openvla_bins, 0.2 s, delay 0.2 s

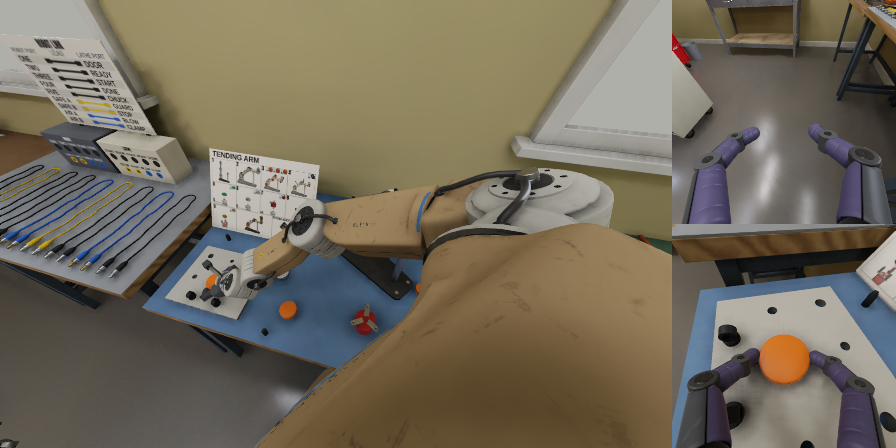R -382 183 714, -67 16 73, 50 -63 59, 55, tips 0 -36 146, 0 36 147. L -642 411 365, -86 35 38, 2 -72 70, 56, tips 0 36 146, 0 -36 146. Base. Head -49 47. Camera 663, 0 -68 -73

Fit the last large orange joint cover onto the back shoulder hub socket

128 123 123 128 127 126 74 128 142 124 128 108 123 128 128 128 128 128 128 113 128 128 128 128 128 128 128 128 128 128 128
